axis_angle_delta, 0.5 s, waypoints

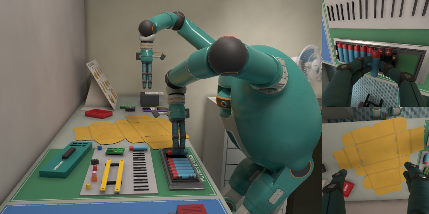R 465 -130 210, 0 0 -100, 0 100 0, 126, tips 0 -75 146, 12 74 147, -12 74 147. L 383 271 49, 0 34 -94, 0 -94 -34, 13, tips 0 15 145, 12 -15 147, -12 -15 146. Base. Camera 538 1155 386, -11 -97 -22, -99 10 3

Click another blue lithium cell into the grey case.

right position: 0.0 0.0 0.0
left position: 0.1 -0.1 -1.0; rotation: -0.73 -0.64 0.22 0.6; gripper: 0.0; thumb: 0.0 -0.8 -0.3; index: 0.0 0.7 -0.2; middle: 0.0 0.6 -0.2
base: 0.0 0.0 0.0
